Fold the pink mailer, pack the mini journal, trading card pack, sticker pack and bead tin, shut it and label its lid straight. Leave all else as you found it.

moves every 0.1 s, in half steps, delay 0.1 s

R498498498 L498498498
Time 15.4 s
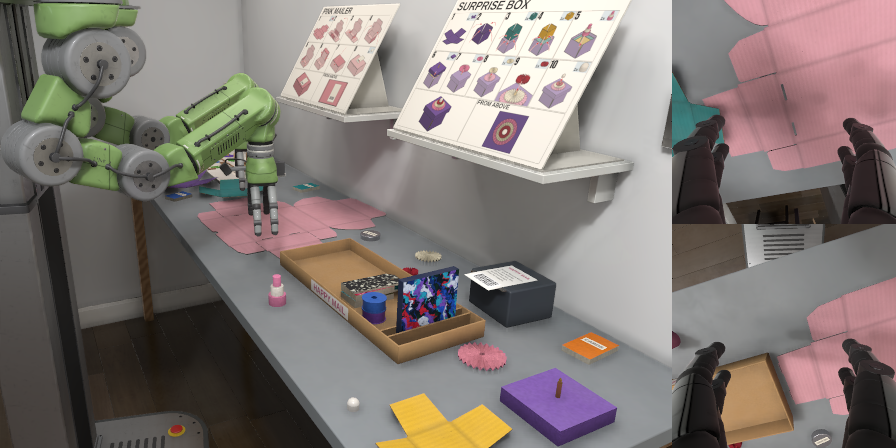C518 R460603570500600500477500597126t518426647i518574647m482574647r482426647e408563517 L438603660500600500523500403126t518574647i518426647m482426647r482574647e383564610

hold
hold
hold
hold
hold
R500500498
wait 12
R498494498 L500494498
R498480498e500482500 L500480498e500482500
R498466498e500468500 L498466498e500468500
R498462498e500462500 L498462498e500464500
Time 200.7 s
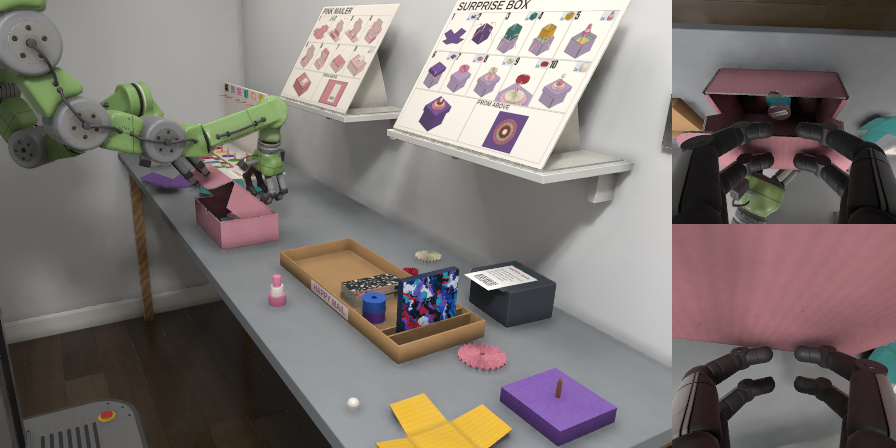C518 R454609632486595526432471567020t518482630i518518630m482518630r482482631e405556564 L416592614555579528453502588020t518519631i518482630m482482631r482518630e314571612

R500504498494508503500 L524518511530498448500
R498504498494506503500 L524516511526500450500t500499500
R498504498 L524514511525502455500i500499501
R498504496496504500500i500500501 L524512511520502463500t500499499r500501501
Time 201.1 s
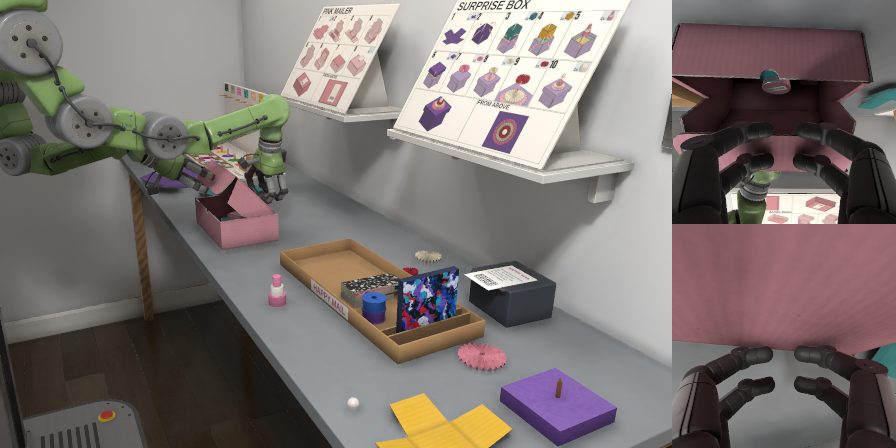C518 R454609632485596523435473571020t518482630i518518630m482518630r482482631e406554565 L421594617577548542452500588020t519518631i518482630m482482630r482518630e303577617

R496502497498502500500t500500501 L519512508511502478500
R491498495502498500500t500499501 L511518505495500509500m500499501
R487494494510490497500e486510484 L502526500480500537500e513500490
R479490491515482492500 L491532493474500550500r500502502
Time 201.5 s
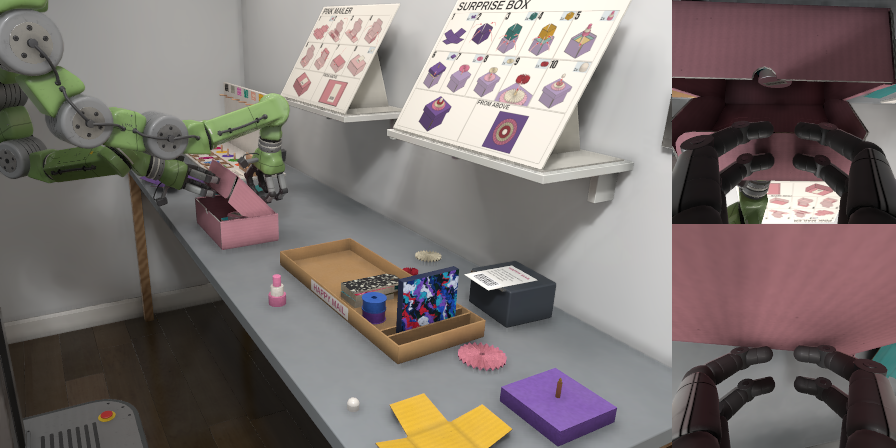C518 R454608632486596523435473571020t518482631i518517630m482518630r482482631e406554565 L424597619580542543452500588020t519518630i518482631m482483630r482517630e301579617

R472490487515480488500 L482538486472500552500
R470494486504488485500 L480536486475502545500m500498502
R474498487496496484500i500502502 L482530488477504539500
R481504492488502485500t500501500i500503502 L483526490476506535500
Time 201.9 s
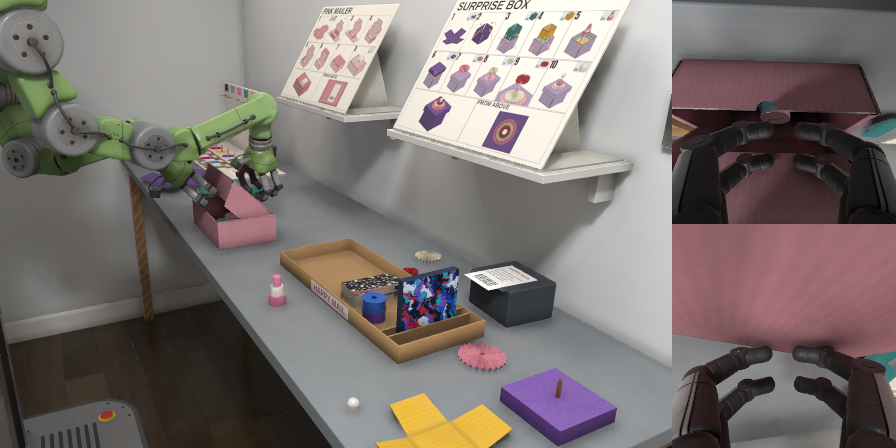C518 R450606630492595529425475562019t518481631i518516630m482518630r482482631e400559560 L420606617561572532453500588020t519518630i518482631m482482631r482518631e308577614

R487510494484504488500 L483520490476506531500r500502501
R489514493483508490500i500504502 L480514488481504525500m500501500
R489518491483512490500 L474508487488500520500m500501499
R489520491485514490500i500505503 L466502486497496512500
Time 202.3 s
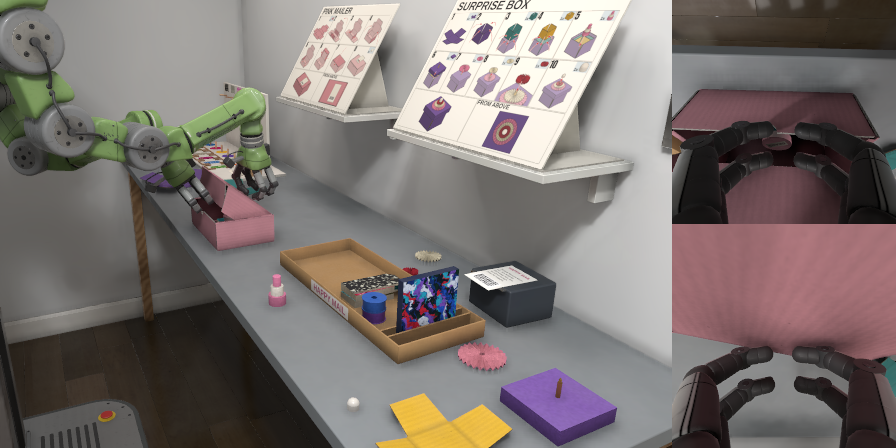C518 R448606629501598519427488567018t518482631i518516629m482518630r482482631e396560561 L416610614547586519455504589020t519518630i518482631m482481632r482519632e313575612

R489524491487514492500i500505505 L455498491507496507500
R489526491487514492500i500506506 L445486509508496501500m500501499
R489528491489514493500i500507507 L439474530507498493500r500500499
R491530491491510495500t500499500 L438462556506500487500
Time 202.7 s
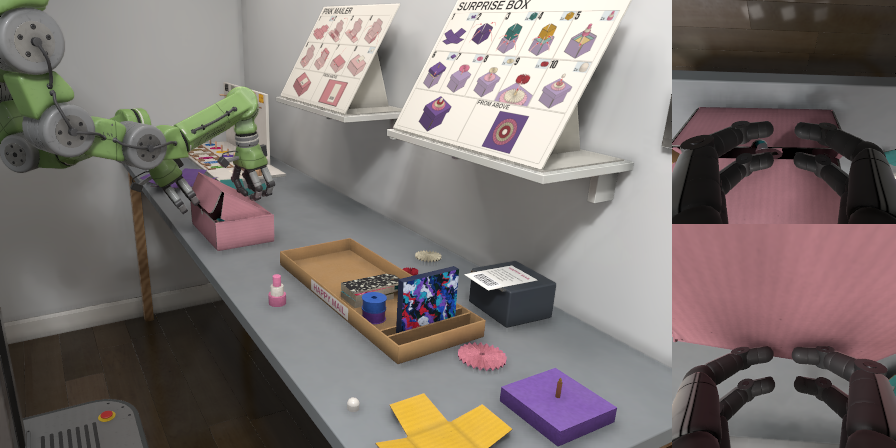C518 R448607628508599510433498575017t518483631i518515627m482518630r482482631e394559563 L406609614543587523453500588020t519518630i518482631m482482631r482519632e308574614

R489534491494504497500i500508508 L449460563506500487500
R491528493496500497500i500509508 L471474540505500491500
Ri500509507 L490492513
Ri500510507 Lr500499500
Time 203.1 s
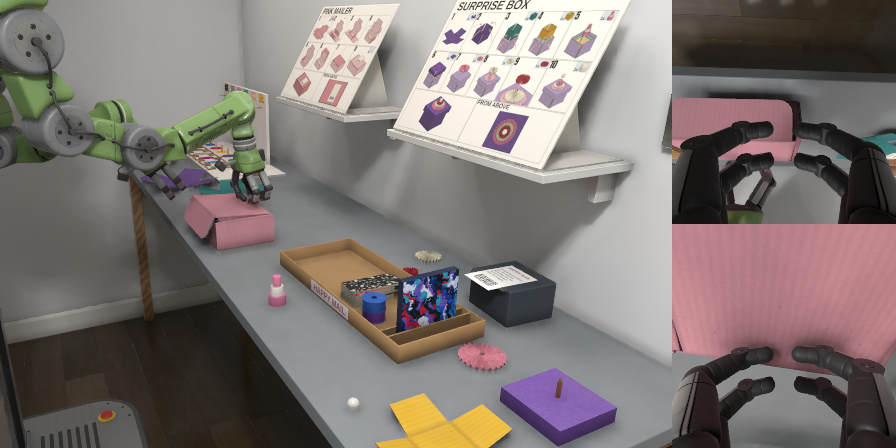C518 R447610627510599507436501576017t518482630i518516630m482518630r482482631e393560563 L397603624549583526453500588020t519518630i518482631m482482630r482519631e293572614

Rt500499501i500510507
R498510498i500511506
Rt500501500i500511506
Rt500501500 L498498498
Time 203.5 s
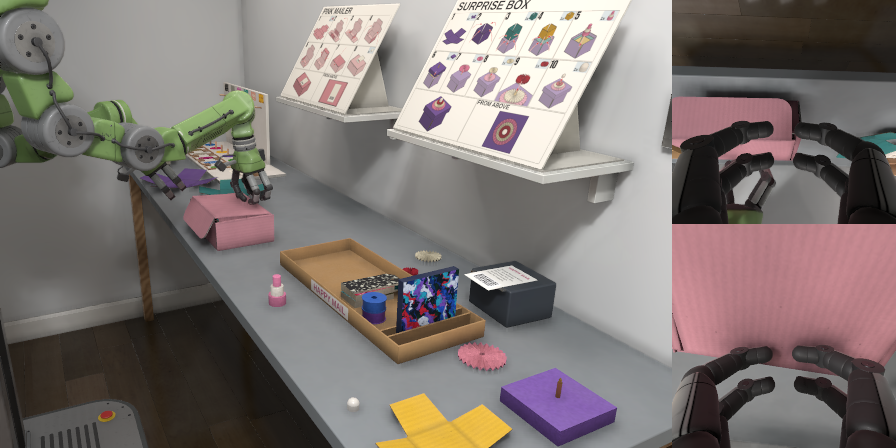C518 R447610627510599507435501576018t518482631i518516630m482518630r482482631e393560563 L397603624549583526453500588020t519518630i518482631m482482630r482518631e292571614

Ri500512506
hold
Rt500499500i500513506
hold
Ri500513507
R493506495502500500500i500513507 L486480482502500498500e494506513
